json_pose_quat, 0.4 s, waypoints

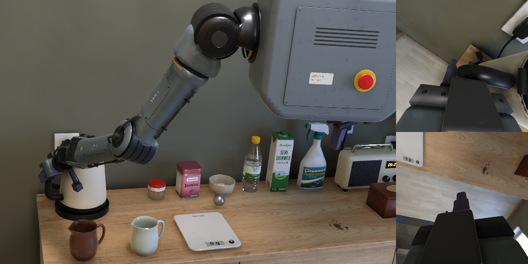R 370 -213 1145, 12 9 -99, 58 -81 0, 0. L 514 662 947, 62 42 -66, 58 -82 2, 27. Camera -1203 460 1761, 93 -15 -35, -12 -99 8
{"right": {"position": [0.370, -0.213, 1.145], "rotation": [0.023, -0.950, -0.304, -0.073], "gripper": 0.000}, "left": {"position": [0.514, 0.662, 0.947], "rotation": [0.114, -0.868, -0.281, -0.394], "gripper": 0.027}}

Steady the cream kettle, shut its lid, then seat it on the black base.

{"right": {"position": [0.371, -0.213, 1.146], "rotation": [0.021, -0.951, -0.300, -0.070]}, "left": {"position": [0.515, 0.662, 0.947], "rotation": [0.100, -0.867, -0.287, -0.396], "gripper": 0.000}}
